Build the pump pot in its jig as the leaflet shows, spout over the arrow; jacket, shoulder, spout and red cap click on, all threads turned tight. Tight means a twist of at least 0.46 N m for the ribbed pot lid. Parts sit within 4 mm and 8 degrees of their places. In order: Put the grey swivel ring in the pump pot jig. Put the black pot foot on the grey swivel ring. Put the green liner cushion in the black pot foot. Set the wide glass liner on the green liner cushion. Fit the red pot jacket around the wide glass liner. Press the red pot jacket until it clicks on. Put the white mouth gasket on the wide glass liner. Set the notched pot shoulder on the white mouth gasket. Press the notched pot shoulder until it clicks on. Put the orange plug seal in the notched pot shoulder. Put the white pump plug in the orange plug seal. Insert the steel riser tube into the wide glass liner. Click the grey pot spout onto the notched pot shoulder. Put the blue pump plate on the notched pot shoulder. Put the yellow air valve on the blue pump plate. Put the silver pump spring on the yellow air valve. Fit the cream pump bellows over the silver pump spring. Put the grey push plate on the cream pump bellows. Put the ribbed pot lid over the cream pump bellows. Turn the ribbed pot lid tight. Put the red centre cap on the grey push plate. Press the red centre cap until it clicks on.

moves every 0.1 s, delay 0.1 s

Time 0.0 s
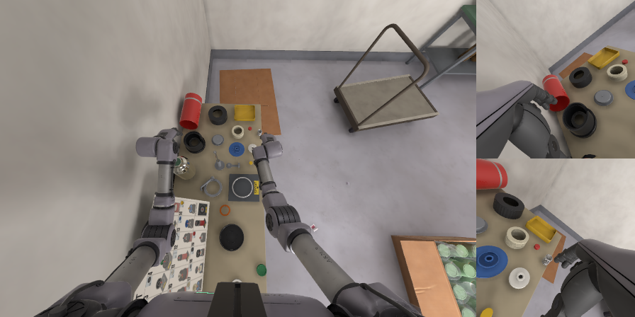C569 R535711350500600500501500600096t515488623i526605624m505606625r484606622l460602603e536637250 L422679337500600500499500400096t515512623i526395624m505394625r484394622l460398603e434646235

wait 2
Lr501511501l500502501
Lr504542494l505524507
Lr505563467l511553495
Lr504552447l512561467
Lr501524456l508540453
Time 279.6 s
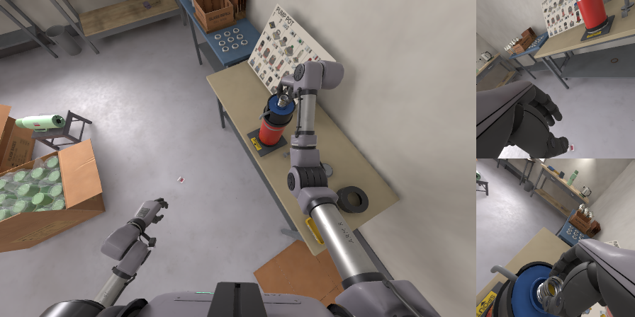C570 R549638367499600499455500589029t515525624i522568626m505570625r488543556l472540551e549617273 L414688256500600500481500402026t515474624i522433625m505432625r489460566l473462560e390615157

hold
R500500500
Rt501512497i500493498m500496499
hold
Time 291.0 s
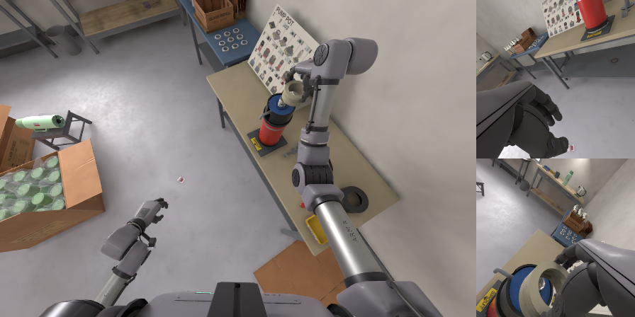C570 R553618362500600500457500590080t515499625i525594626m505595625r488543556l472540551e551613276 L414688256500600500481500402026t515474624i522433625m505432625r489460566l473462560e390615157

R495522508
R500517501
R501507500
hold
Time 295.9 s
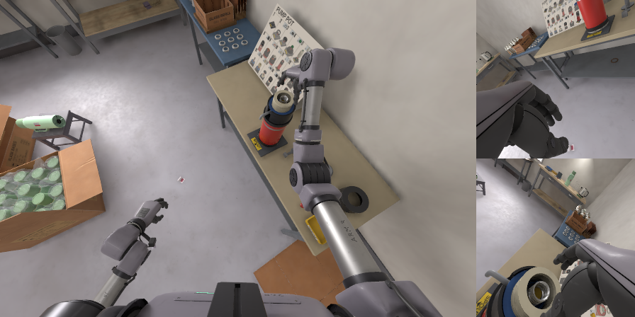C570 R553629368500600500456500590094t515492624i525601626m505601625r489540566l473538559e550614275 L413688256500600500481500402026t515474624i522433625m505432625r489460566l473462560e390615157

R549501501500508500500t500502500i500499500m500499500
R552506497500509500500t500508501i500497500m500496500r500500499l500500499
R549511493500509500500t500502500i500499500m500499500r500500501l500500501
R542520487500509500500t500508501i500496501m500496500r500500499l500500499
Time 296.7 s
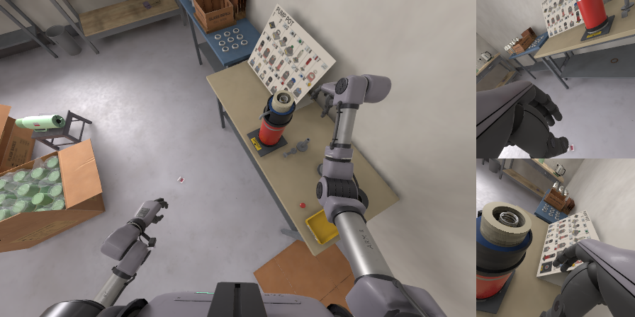C570 R588642358500600500481500598083t515498625i525596626m505596625r489540566l473538560e573623265 L414688256500600500481500402026t515474624i522433625m505432625r489460566l473462560e390615157

R527541470500509500500
R527542471500510500500
R527541471500510500500
R526539472500509500500
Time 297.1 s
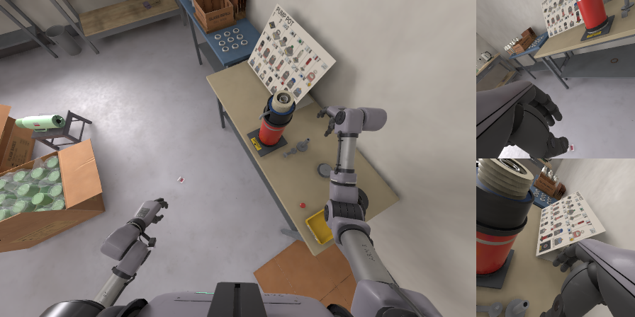C570 R599660346500600501495499600084t515497625i525596625m505596625r489540566l473538560e581634249 L414688256500600500481500402026t515474624i522433625m505432625r489460566l473462560e390615157

R526540472500509500500
R526540471500509500500
R526540471500509500500
R527540471500509499500
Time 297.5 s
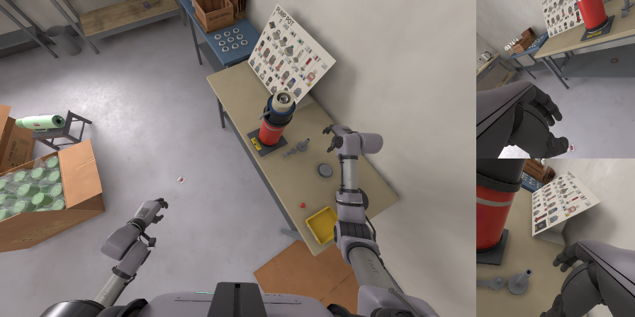C570 R610677333500600500509500600084t515497625i525596625m505596625r489540566l473538560e588639233 L414688256500600500481500402026t515474624i522433625m505432625r489460566l473462560e390615157

R527540472500509499500
R527541471499509500500
R526540472500509500500
R524541474500509500500
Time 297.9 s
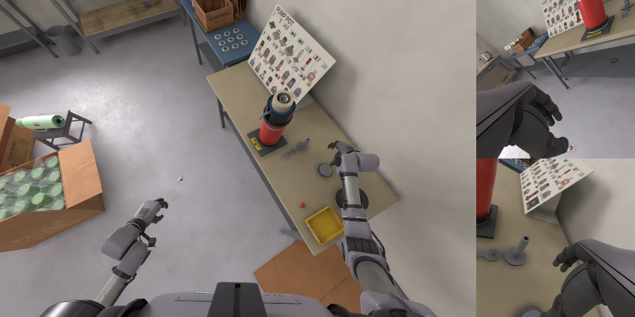C570 R622695321500600500522500598084t515497625i525596625m505596625r489540566l473538560e593641221 L414688256500600500481500402026t515474624i522433625m505432625r489460566l473462560e390615157

R522542476500508500500
R513536485
R504528494
R500515500
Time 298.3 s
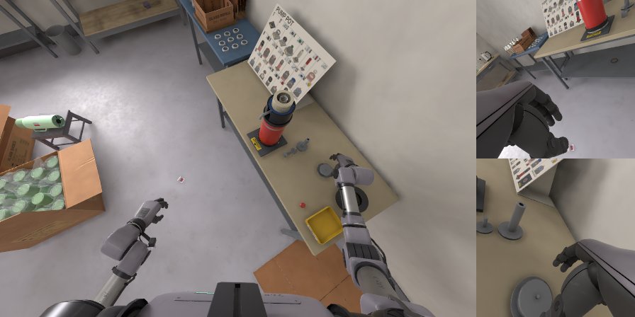C570 R629711312499600500530500595084t515497625i525596625m505596625r489540566l473538560e593642216 L414688256500600500481500402026t515474624i522433625m505432625r489460566l473462560e390615157

hold
R500500500
hold
hold
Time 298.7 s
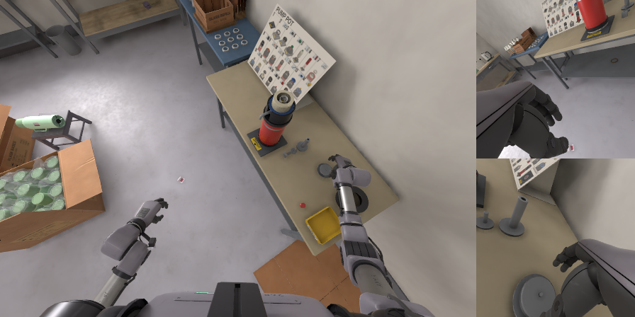C570 R629713312500600500530500595084t515497625i525596625m505596625r489540566l473538560e591642217 L414688256500600500481500402026t515474624i522433625m505432625r489460566l473462560e390615157

hold
R500508500500501499500
R499517500
R499521500
R500519500
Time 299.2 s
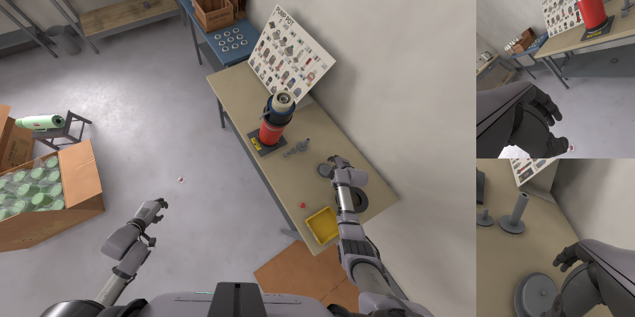C570 R629717312500600500531500595084t515497625i525596625m505596625r489540566l473538560e590643219 L413688256500600500481500402026t515474624i522433625m505432625r489460566l473462560e390615157

R501517500
R500515500
R499510500
hold
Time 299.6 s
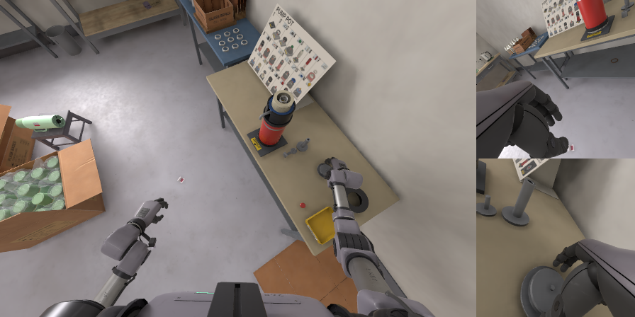C570 R629725312500600500531500595084t515497625i525596625m505596625r489540566l473538560e587643224 L414688256500600500481500402026t515474624i522433625m505432625r489460566l473462560e390615157

hold
Ri500497500m500499500
Rt500503499i499494500m500495500
hold
Ri499494500m500495500
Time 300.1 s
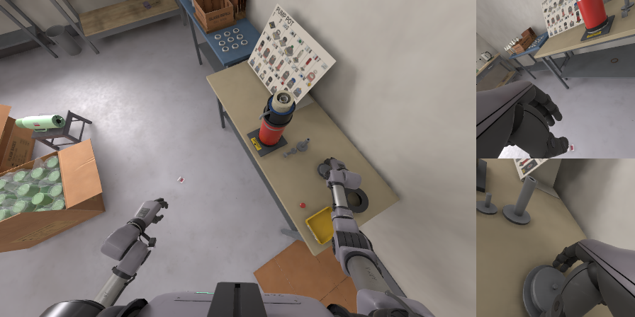C570 R629725312501600500531500595081t515498625i525593625m505595625r489540566l473538560e587643224 L414688256500600500481500402026t515474624i522433625m505432625r489460566l473462560e390615157

Rt500505500i499494500m500495500
Rt500506500i499494500m500495500
Rt500507500i499494500m500495500
Rt500501500i500499500m500495500
